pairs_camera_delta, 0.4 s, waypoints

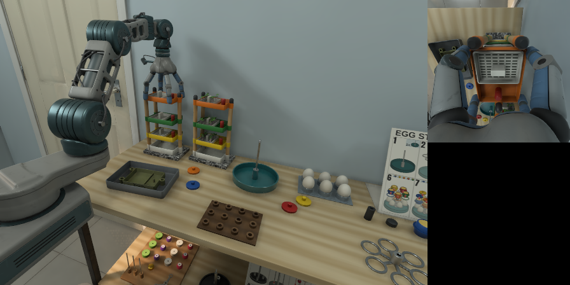R -217 -212 1008, -4 90 42, 91 -14 39, 145, tips 0 -83 160, 80 0 161, 0 81 161, -81 0 161. Base. Camera 529, 4 -91 -42

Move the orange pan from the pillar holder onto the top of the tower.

position x=+0 y=+0 z=-1 grip=+5 thumb thumb_x=+0 thumb_y=-3 thumb_z=+0 index index_x=+2 index_y=+0 index_z=+0 middle middle_x=+0 middle_y=+2 middle_z=+0 ring ring_x=-2 ring_y=+0 ring_z=+0 | base forward=+0 left=+0 turn_left=+0.0
